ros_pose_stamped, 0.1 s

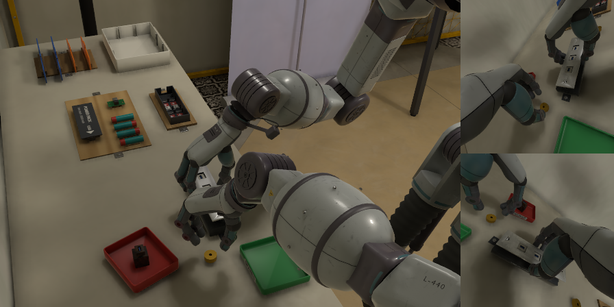R 541 -137 57, 2 -5 -100, 99 12 2, 45, tips 22 26 153, 34 91 155, 9 91 155. L 573 36 65, 0 0 -100, -79 62 0, 40, tips 22 -28 153, 34 -88 154, 10 -88 154. Camera 738 777 858, -21 -77 -60, -97 26 1
right_pose: {position: {x: 0.5409, y: -0.1374, z: 0.0570}, orientation: {x: 0.665, y: 0.747, z: -0.010, w: 0.024}}
right_gripper: {position: 0.0452}
right_thumb: {thumb_x: 0.0219, thumb_y: 0.0255, thumb_z: 0.1531}
right_index: {index_x: 0.0343, index_y: 0.0911, index_z: 0.1546}
right_middle: {middle_x: 0.0086, middle_y: 0.0912, middle_z: 0.1546}
left_pose: {position: {x: 0.5735, y: 0.0357, z: 0.0649}, orientation: {x: -0.437, y: 0.900, z: -0.001, w: 0.000}}
left_gripper: {position: 0.0399}
left_thumb: {thumb_x: 0.0216, thumb_y: -0.0280, thumb_z: 0.1531}
left_index: {index_x: 0.0336, index_y: -0.0882, index_z: 0.1544}
left_middle: {middle_x: 0.0096, middle_y: -0.0884, middle_z: 0.1541}

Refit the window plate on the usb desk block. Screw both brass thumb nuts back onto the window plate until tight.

right_pose: {position: {x: 0.5410, y: -0.1368, z: 0.0551}, orientation: {x: 0.665, y: 0.747, z: -0.011, w: 0.024}}
right_gripper: {position: 0.0306}
right_thumb: {thumb_x: 0.0225, thumb_y: 0.0381, thumb_z: 0.1510}
right_index: {index_x: 0.0327, index_y: 0.0844, index_z: 0.1532}
right_middle: {middle_x: 0.0091, middle_y: 0.0848, middle_z: 0.1524}
left_pose: {position: {x: 0.5732, y: 0.0356, z: 0.0649}, orientation: {x: -0.437, y: 0.900, z: -0.001, w: 0.000}}
left_gripper: {position: 0.0398}
left_thumb: {thumb_x: 0.0217, thumb_y: -0.0279, thumb_z: 0.1531}
left_index: {index_x: 0.0336, index_y: -0.0876, index_z: 0.1544}
left_middle: {middle_x: 0.0096, middle_y: -0.0886, middle_z: 0.1541}
